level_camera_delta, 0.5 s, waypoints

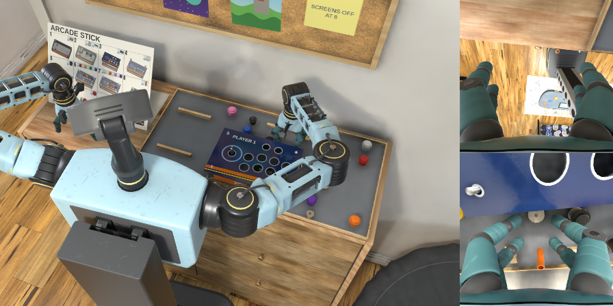R 184 1180 924, 0 100 0, -91 0 42, 37, tips 19 -27 131, 19 27 131, -19 27 131, -19 -26 131. L -493 1067 885, 0 100 0, 96 0 -26, 112, tips 19 66 131, 19 -66 131, -19 -66 131, -19 66 131. Base. Camera 1227, -1 81 59, 100 1 0

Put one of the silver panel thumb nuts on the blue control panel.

R501521501500500500500t500500500i500500500m500500500r500500500 L500500500500500500500r500500500 B500500500
